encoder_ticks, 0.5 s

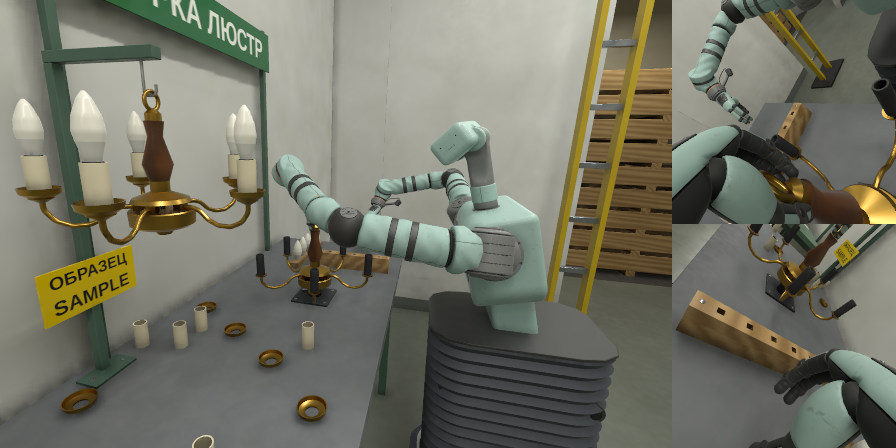R joints 75 111 -72 97 161 -70 -50, 462 -440 121, 0 0 -100, 50 87 0, 46, tips 13 10 105, 20 68 105, 5 68 106. L joints 105 30 -47 53 154 -122 -20, 571 2 240, 0 -1 -100, 43 90 -1, 22, tips 13 -22 104, 20 -57 105, 5 -56 105. Torso joints 154. Base. Camera 246 971 498, 25 -94 -24, -96 -26 2
2899,3308,1228,3156,3883,1256,1479,46,13,10,105,20,68,105,5,68,106,3246,2390,1508,2648,3805,663,1815,22,13,-22,104,20,-57,105,5,-56,105,154,0,0,2048

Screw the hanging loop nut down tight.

2899,3307,1228,3156,3883,1256,1481,46,12,9,105,20,68,105,5,69,106,3226,2426,1507,2729,3730,758,1881,33,13,-17,104,20,-62,105,5,-62,105,154,0,0,2048
